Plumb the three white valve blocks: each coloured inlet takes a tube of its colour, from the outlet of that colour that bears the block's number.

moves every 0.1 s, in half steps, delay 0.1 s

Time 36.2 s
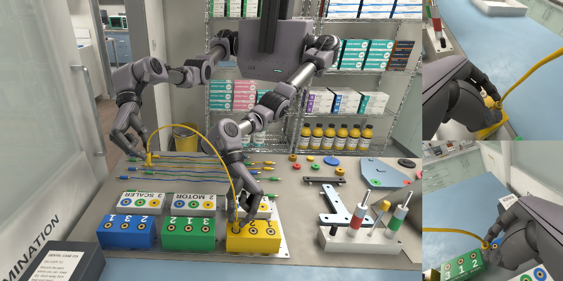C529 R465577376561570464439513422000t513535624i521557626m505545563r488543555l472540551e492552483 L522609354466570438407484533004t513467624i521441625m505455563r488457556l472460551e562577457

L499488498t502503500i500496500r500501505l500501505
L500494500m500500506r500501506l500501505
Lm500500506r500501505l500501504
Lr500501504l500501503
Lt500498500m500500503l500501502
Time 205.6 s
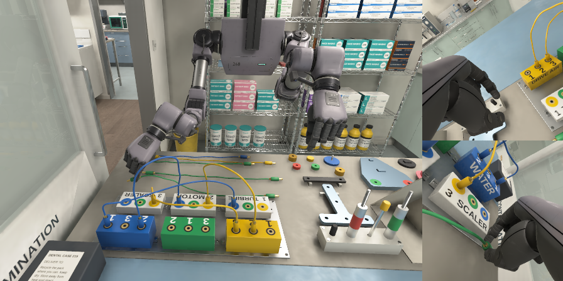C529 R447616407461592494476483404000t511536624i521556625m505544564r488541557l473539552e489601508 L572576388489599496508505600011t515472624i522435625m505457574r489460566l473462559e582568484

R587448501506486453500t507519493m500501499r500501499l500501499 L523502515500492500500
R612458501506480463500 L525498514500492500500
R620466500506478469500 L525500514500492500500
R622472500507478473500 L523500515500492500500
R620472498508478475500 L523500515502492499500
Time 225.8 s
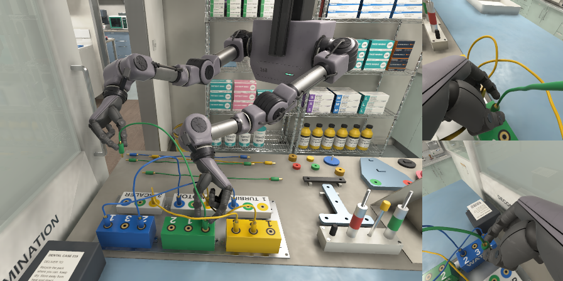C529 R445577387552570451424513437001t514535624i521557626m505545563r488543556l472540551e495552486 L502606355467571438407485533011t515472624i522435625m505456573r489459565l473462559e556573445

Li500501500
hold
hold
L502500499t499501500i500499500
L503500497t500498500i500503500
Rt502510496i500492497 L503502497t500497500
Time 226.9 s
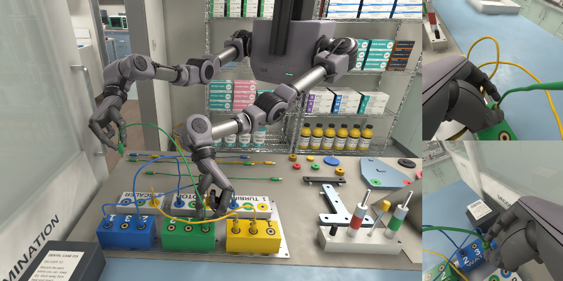C529 R445577387552570451424513437000t513536623i521557626m505545563r488543556l472540551e495552486 L503607354467571438407485533004t515467624i522441625m505456575r489460566l473462559e556574445

L503514503t500497500i500504500
L503516503t500502500
L503520503t500488496i499512495m500500498r500500499l500500499
L502524506t502475490i498524488m500500497r500500497l500500497
L502518506t504464483i497532480
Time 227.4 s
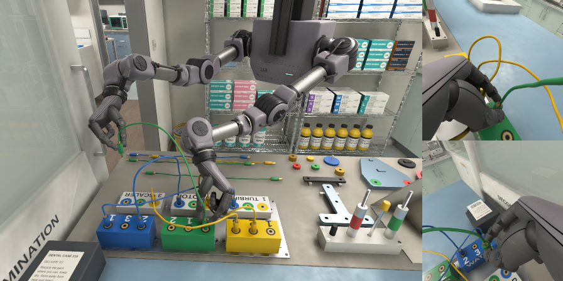C529 R445577387552570451424513437000t513536623i521557626m505545563r488543556l472540551e495552486 L503610355467570437407485533003t515467624i521444626m505456574r489460566l473462559e557575446

L502522508t504465484m500500497r500500497
L506526507i498531481m500500497r500500497l500500498
L506530507501500498500i498530482m500500497l500500498
L506530507m500500497r500500497l500500498
Lm500500497r500499497l500499498
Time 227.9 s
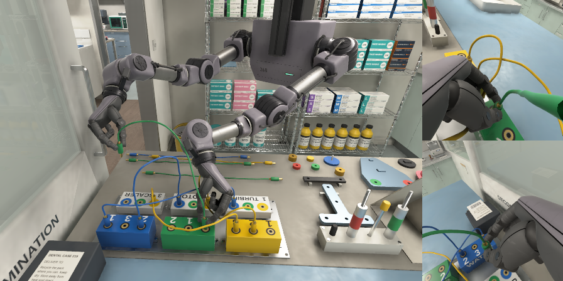C529 R445577387552570451424513437000t513536623i521557626m505545563r488543556l472540551e495552486 L503610355466569436407485533000t513466624i521446624m505456569r489460561l473462555e557577447

hold
Lm500500497r500499498l500499498
Lm500500497r500499498
L505520505t505472488i498523487m500500499r500499500
L502512501t503488496i499507496m500501505r500501505l500501504
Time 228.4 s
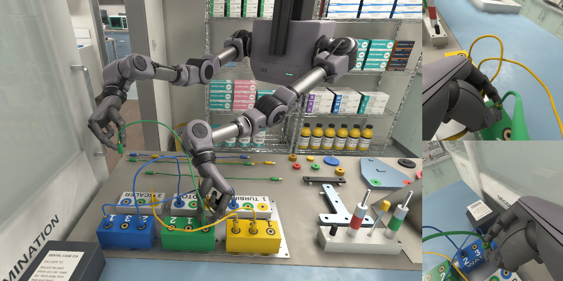C529 R445577387552570451424513437000t513536623i521557626m505545563r488543556l472540551e495552486 L503610355466569436407485533000t513466624i521446624m505456565r488459557l473461552e557577447

L502506499t503503500i501492501m500500506l500500506
L500502500t502506500i501489501m500500506r500501506l500500506
L501500498t502507501i501489502m500500506r500501505l500501504
Rt503509498i499490497 L499496498i501491501l500501502
Lt500502501
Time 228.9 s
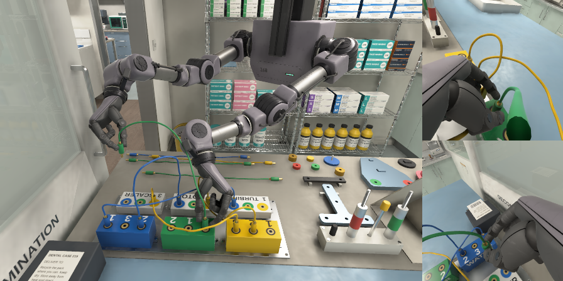C529 R445577387552570451424513437000t513536623i521557626m505545563r488543556l472540551e495552486 L503610355467571437407486533011t515472624i522435626m505457573r489460565l473462559e556575445

hold
Lt500499500i500499500
hold
L500498500t500499500i500502500
L500490500t500494499i500505499m500500499
L501484498t501486496i499512496m500500497r500499498l500500498
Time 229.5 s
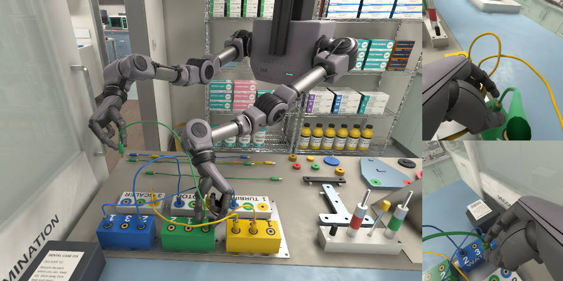C529 R445577387552570451424513437001t513535624i521557626m505545563r488543556l472540551e495552486 L503610355467571437407486533012t515472625i522433626m505457575r489460566l473462559e556575445

L501480498t502479493i499518493r500500497
L502482499t501486496i499512496m500500497l500500497
Lt500498500i500501501m500500497r500500497
Lt500502501i500498502m500500497r500500497l500500498
Li500498501m500500497l500500498
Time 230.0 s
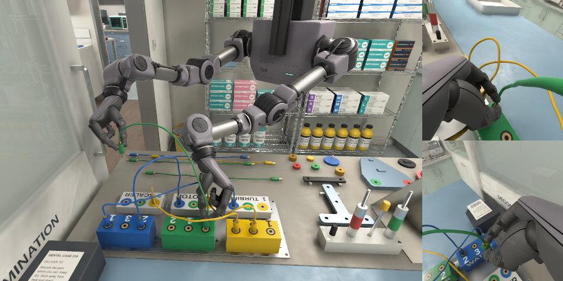C529 R445577387552570451424513437001t513535624i521557626m505545563r488543556l472540551e495552486 L503606355467571437407486533000t515461622i521443623m505456570r489460562l473462556e556575446

Lt500501501i500498501m500500497r500499497l500500498
Lt500501501r500499499l500499499
Lt500503502i500497502m500500506r500500506l500500505
L499502498t500499501i500501501m500500507
Lt500497501i500503501
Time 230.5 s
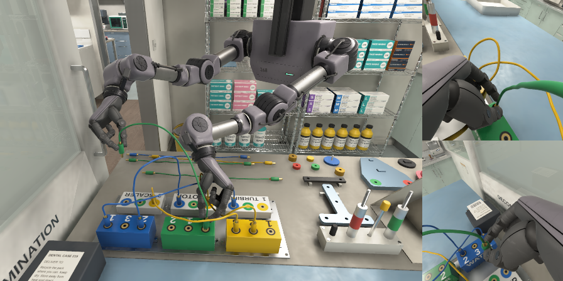C529 R445577387552570451424513437001t513535624i521557626m505545563r488543556l472540551e495552486 L503606355467571437407486533001t515464624i522440625m505457570r489460563l473462557e556575446

Lt500495500i499505500
Lt500500499i499506500
Lt500501500i499506500
Lt501494498i500505498
Lt501489497i499508496m500500498r500500497l500500498
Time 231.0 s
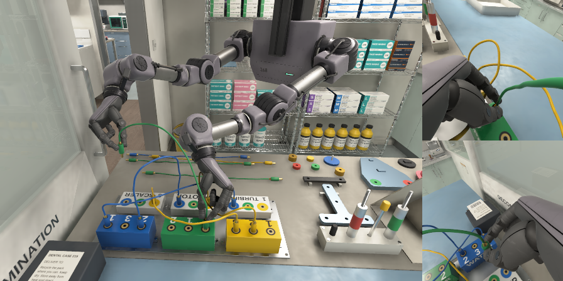C529 R445577387552570451424513437001t513535624i521557626m505545563r488543556l472540551e495552486 L503606355467571437407486533000t515463624i521445627m505456574r489460566l473462560e556574445

Lt501489498m500500497
Rt504509497 Lt501490498m500500497r500500497l500500497
L500502500m500500497r500500497
L500504500m500500497r500500497l500500498
L502506499t501490497i499509497m500500497l500500498
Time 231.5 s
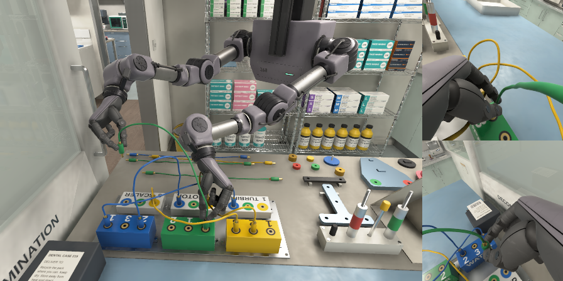C529 R445577387552570451424513437001t513535624i521557626m505545563r488543556l472540551e495552486 L503606355467570437407485533000t515460625i521444626m505456570r489460562l473462557e556574445

Lt501489496i499511496m500500497r500500497l500500498
Lt501487495i499512495m500500497l500500498
Lt502486495i499514495m500500497r500499497l500499498
Lt502485495i499515494m500500497l500499498
L502506501t502481493i498518492m500499498l500499498
L502512501t504470486i498528484r500498499l500499499
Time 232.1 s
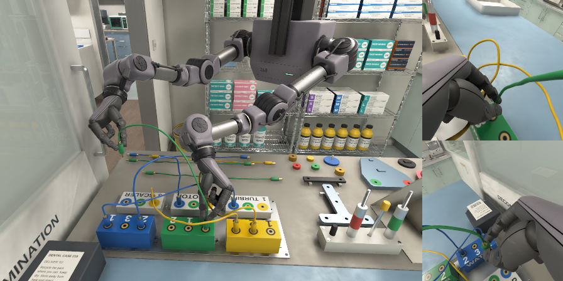C529 R445577387552570451424513437001t514535624i521557626m505545563r488543556l472540551e495552486 L503606355467570437407485533000t515459625i521445626m505456565r488459557l473462553e556575445

L503518503t505465482i497533480l500499499
L505522503m500499499l500499499
L507528504502500499500t506468482l500499499
L512534505t506471484i498522485
L512540507t506476488i499518489
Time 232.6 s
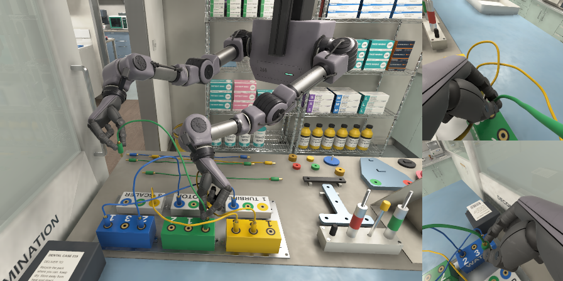C529 R445577387552570451424513437001t514535624i521557626m505545563r488543556l472540551e494552486 L502606355466569437407484534000t513454623i520454622m505455563r488457556l472460551e556575446

L514544506t505482492i499513493m500501501l500500501
L514550506t505487495i500508496m500501502r500501501
L517554508t505492497i500502499m500501503r500501502l500501502
L517558510t504495499i500498501m500501504r500502504l500501503
Lm500501504r500501504l500501503
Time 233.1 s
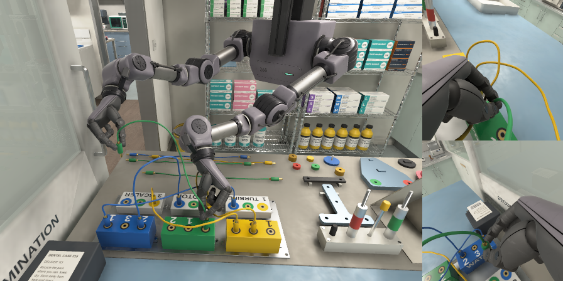C529 R445576387552570451424512437001t514535624i521557626m505545563r488543556l472540551e495552486 L502607355465568436407484534000t512456623i520455622m505456565r488458557l472460552e557576447

Li500498501m500500503
L514556513t505489497i500498501m500500502
hold
Lt505487496i500499501
L513552511i500500501
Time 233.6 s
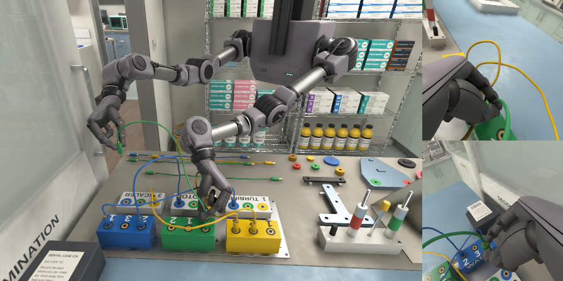C529 R445576387552570451424512437001t514535624i521557626m505545563r488543556l472540551e495552486 L502607354465568435407484534000t511460624i520457621m505456569r488459561l473461555e557577447

L510536508t505492497i500495502m500500501r500501501l500501501
L505518503t504503499i501485504m500500503r500501503l500501503
L504506501t504511500i502479504m500500505r500501505l500501504
L504500499t504512501i502478505
L504500499i502476505
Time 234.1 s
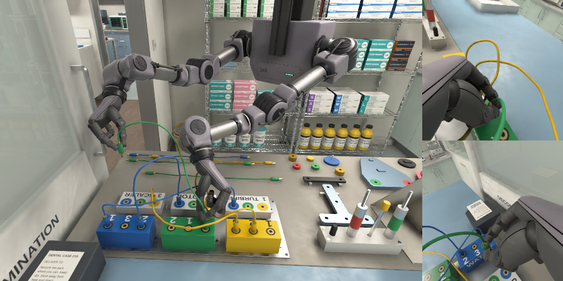C529 R445577387552570451424513437001t514535624i521557626m505545563r488543556l472540551e495552486 L502607354466570437407485533000t512462623i520453621m505457572r489460564l473462558e556574445

Li501488502
Li500499500
Li499504500
hold
L501502502
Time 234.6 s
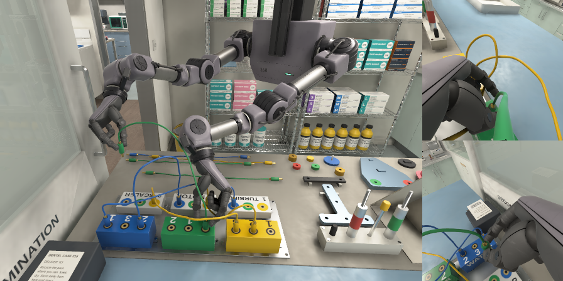C529 R445577387552570451424513437001t514535624i521557626m505545563r488543556l472540551e495552486 L502607354466570437407485533012t515471625i522433626m505456574r489460566l473462559e556573444

L503506503
L504512505
L505516505
Rt502509498i499490496 L505512503
L505508503
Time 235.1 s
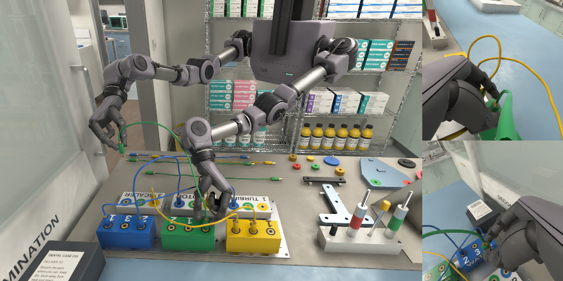C529 R445577387552570451424513437001t514535624i521557626m505545563r488543556l472540551e495552486 L503609355467571437407485533011t515471625i522436626m505456574r489460566l473462559e556574445

L502506501
hold
hold
hold
L500500500
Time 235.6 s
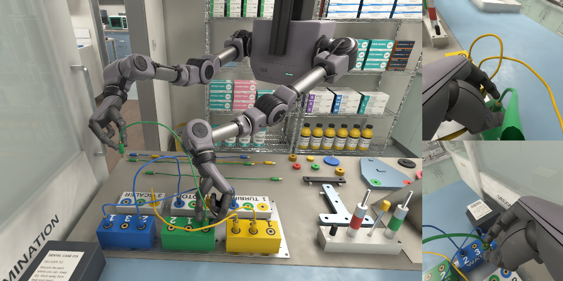C529 R445577387552570451424513437001t513534624i521556625m505545563r488543556l472540551e495552486 L503610355466570437407485533011t515471625i522436626m505456574r489460566l473462559e557576446

hold
L500498500499500498500
L500492500
L502486499
L502484499
L502488499
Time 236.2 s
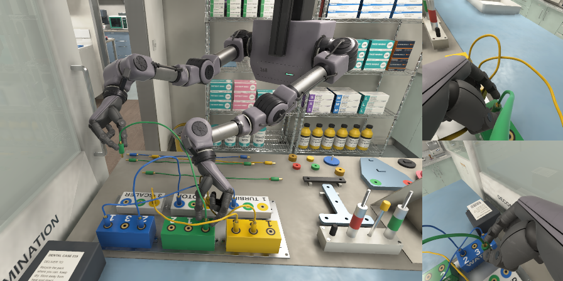C529 R445577387552570451424513437001t513534624i521556625m505545563r488543556l472540551e495552486 L503609355467571437407486533011t515471625i522436626m505456574r489460566l473462559e556575446

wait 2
L500500500
hold
Lt501497500i500503500
Lt500495500i499506500
Lt500495500
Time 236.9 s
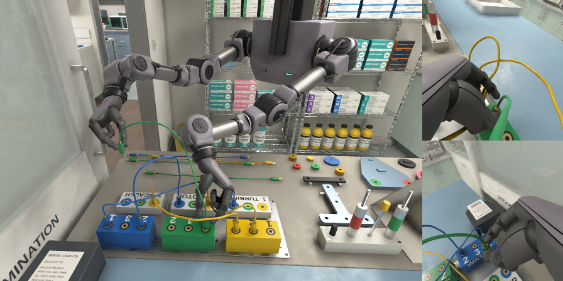C529 R445577387552570451424513437001t513534624i521556625m505545563r488543556l472540551e495552486 L504607355467571437407486533010t515471625i522436626m505456574r489460566l473462559e556575446

Rt504510497 Lt500495500i500506500
Lt500495500i499506500
Lt500495500i499506500
Lt500495500i499507500
Lt500500499i499507499
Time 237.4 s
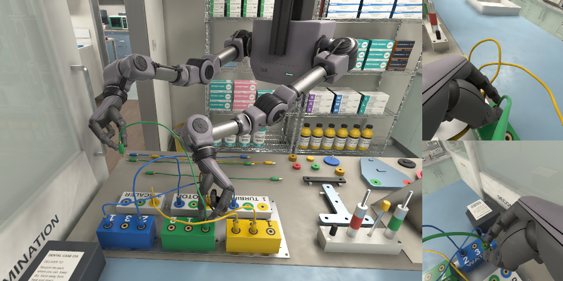C529 R445577387552570451424513437001t513535624i521556626m505545563r488543556l472540551e495552486 L504607355467571437407486533000t515464625i521445626m505456574r489460566l473462559e556575446

Lt501490497i499511496m500500499r500500499
Lt503476491i498524489m500500497r500500497l500500498
Lt504464483i497534480
Lt505463481i497535478m500500497r500500497l500500497
Lt506465482m500500497r500500497
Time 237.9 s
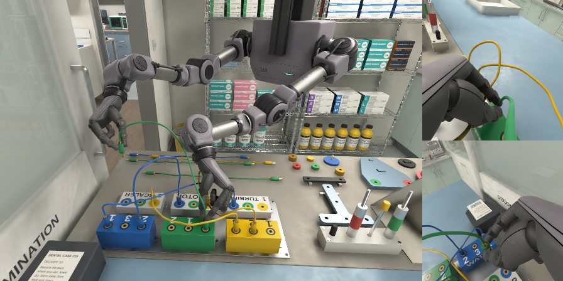C529 R445577387552570451424513437001t513535624i521556626m505545563r488543556l472540551e495552486 L503607355467570437407486533000t514461624i521451625m505456572r489460564l473462558e556575446

L502506501t506470486i498528484m500500497l500500498
L502508501t505475490i498523488m500500497r500500497l500500498
Lt504480492i499518491m500500497l500500498
L502512501t503485495i499513494r500499498l500499498
L502516501t503491498i500507497m500500499r500499500l500499500
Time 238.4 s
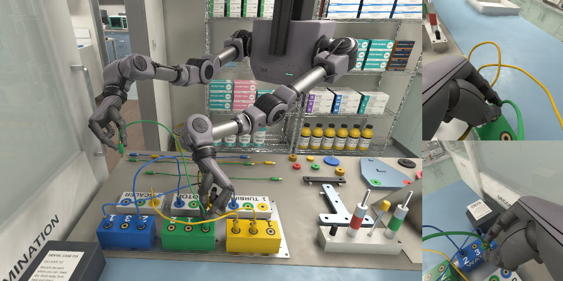C529 R445577387552570451424513437001t513535624i521556626m505545563r488543556l472540551e495552486 L503607355467570437407486533000t513461624i521451625m505456567r489460560l473462554e556575446

L503522503i500508497m500500502r500499502
L504528507t503489497i499509496l500500502
L505534509t503487496i499510496
L505536509t503486495i499511495
L505542509t503484495i499512495
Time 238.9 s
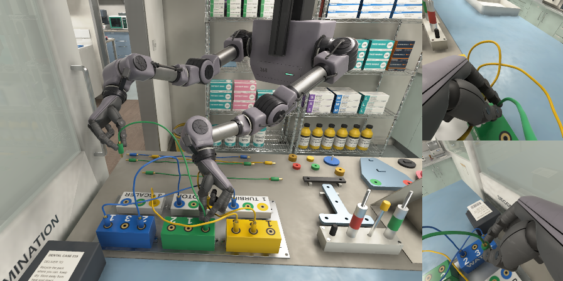C529 R445577387552570451424513437001t513535624i521556626m505545563r488543556l472540551e495552486 L503607355466569436407486533000t513462625i521451625m505456569r488459561l473461556e557576446

L508548512t503483494i499513494
L508550514t503482494i499514494r500500499l500500499
Lt501481493i499518492m500500499
Lt500480492i498520491
Lt500479492
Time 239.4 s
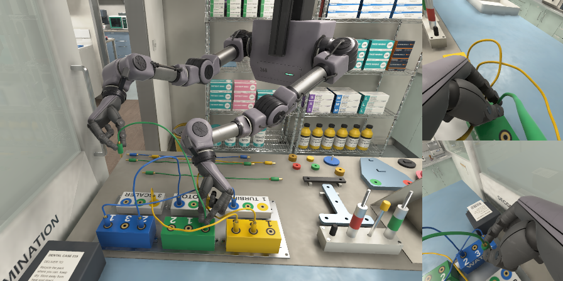C529 R445576387552570451424513437001t513535624i521556626m505545563r488543556l472540551e495552486 L503609354466568435407485534000t517462625i521449626m505456568r488459560l473461555e557577447

Lt501478492i498522490m500500499r500500499l500500499
Lt501477491i498523489
L508534512t501475490i498524488m500500499
L505524511i498524488m500499498r500499498l500499499
L505516509t501474489i498525487m500499497l500499498
L504506505t501475490i498523488r500499498
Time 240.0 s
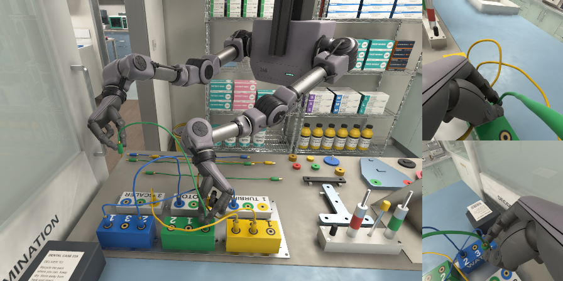C529 R445577387552570451424513437001t513535624i521556626m505545563r488543556l472540551e495552486 L503609354466569436407485533000t516462625i521449626m505456567r488459559l473461554e557576446

L503498503t501477491i498522489m500500498r500499498l500499498
L502490501i498521490
L502490501t503479492m500500499
Li499519491
Li499517492
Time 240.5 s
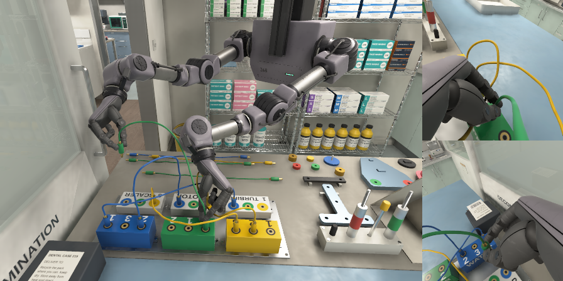C529 R445577387552570451424513437001t513535624i521556626m505545563r488543556l472540551e494552486 L503607354467571438407485533000t512461624i520452625m505455563r488457556l472460551e556574445

Lt505481493
Lt505480493
hold
hold
Lt505479492
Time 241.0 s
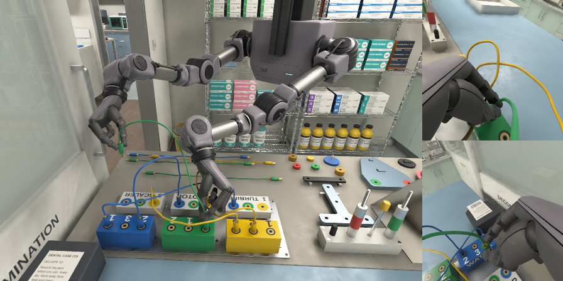C529 R445577387552570451424513437001t513535624i521556626m505545563r488543556l472540551e495552486 L503607354467571438407486533000t512461625i520452625m505455563r488457556l472460551e556574445

Li499518491
hold
R502504501500502500500 Lt504482494i499515493
R504508501500504500500 L503498503t503493497i500503498m500501504r500502504l500501503
R508516500500508500500 Lt503506499i501489500m500500506r500503507l501502506
R510522497500512500500 Lt503511500i502484501m500502508r500501506l500501506
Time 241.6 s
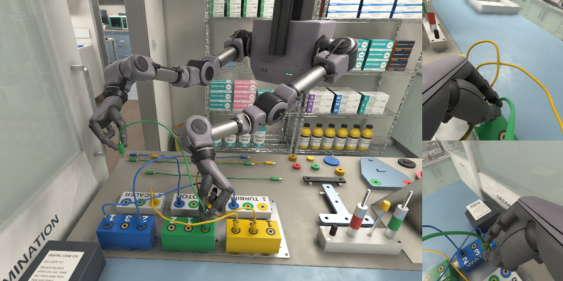C529 R445577387551570451423513438001t513535624i521556626m505545563r488543556l472540551e495554486 L503607354467571437407486533000t512461625i521451625m505456564r488457557l472460552e556574445

R510528499501514498500 Lt502512500i501483500m500501507r500501506l500501505
R510528499501514498500 L501496504t500508500m500500505l500501503
R508524500502516499500 L502488506t500502500i500497500r500501503
R510526499500516500500 L507482511
R512526499500514500500 L514474519505500496500
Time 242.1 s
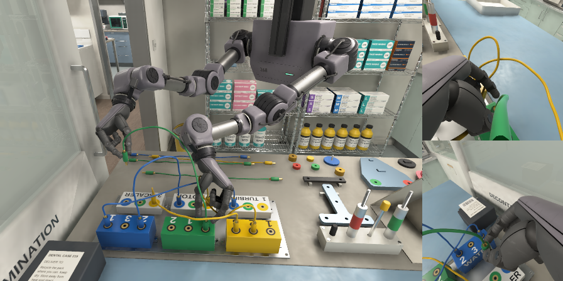C529 R447583387546570446416514448001t513535624i521556626m505545563r488543556l472540551e500564486 L503606355467571437407486533013t515472624i522434625m505456574r489460566l473462559e556575446

R510528499502514499500 L521460530514500490500
R508524500502514499500t502510497i499491497 L522436534519504486500
R510526499499516498500 L524410535521508486500
R510528499499516498500 L522412527516522489500
R512528497502514499500 L516440512508540498500
